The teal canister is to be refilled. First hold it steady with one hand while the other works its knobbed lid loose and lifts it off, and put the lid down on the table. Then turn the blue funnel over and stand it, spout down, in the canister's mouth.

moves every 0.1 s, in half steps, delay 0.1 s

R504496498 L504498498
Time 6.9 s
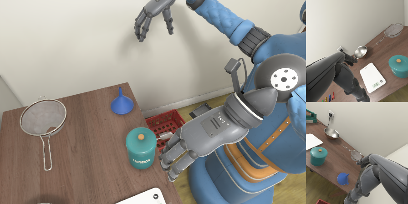C550 R506589405500600500407500464096t517487622i529606624m506607625r482607621e554584475 L523595295500600500593500536096t517513622i529394623m506393625r482393621e598574251

Lt500501499i500498499
Lt500508497i501491496m500495498r500498499
Lt500516492i502484491m500490494r499492495
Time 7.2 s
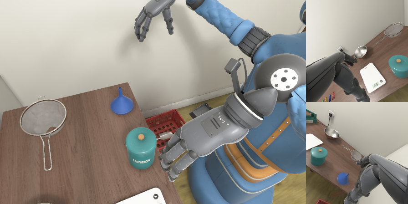C550 R506589405500600500407500464096t517487622i529606624m506607625r482607621e554584475 L523595295500600500593500536096t517513622i529394623m506393625r482393621e598574251

Lt500520488i502479485m500481487r498483489
Lt500517488i502483487m500481486r498481487
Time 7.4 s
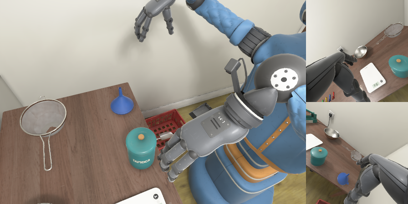C550 R506589405500600500407500464096t517487622i529606624m506607625r482607621e554584475 L523595295500600500593500536096t517520619i530388621m506389622r482391620e598574251

Lr499488491
Lt500505495i501495494m500493494r499493494
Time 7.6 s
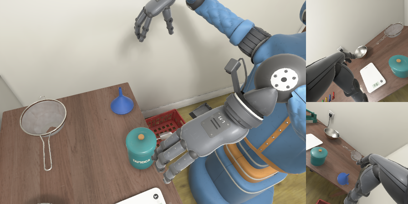C550 R506589405500600500407500464096t517487622i529606624m506607625r482607621e554584475 L523595295500600500593500536096t517533611i531375612m506376613r480378612e598574251

Lt500502497r499495496
hold
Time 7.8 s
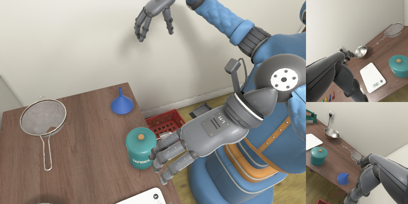C550 R506589405500600500407500464096t517487622i529606624m506607625r482607621e554584475 L523595295500600500593500536096t517535608i532371608m506370609r480373607e598574251

R502498499t500501501i500499501m500498500r500498500 Lt500499501i500502502m500502502r500501501
R501502491500498500500t500507502i499493501m500493500r501493500 L500502500505500502500t500497502i500502501m500502501
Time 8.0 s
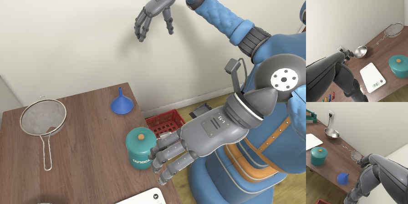C550 R506589405500600500407500464096t517487622i529606624m506607625r482607621e554584475 L523595295500600500593500536096t517537606i532370606m506369608r480370605e598574251

R500508480500496500500t500511502i499489501m500488500r501488500 L496510502510500504500t500499501i500501501m500501501
R496518460500494500500t500514501i499486501m500488500r501489500 L488524503520502507500t500497502i500501501m500501501
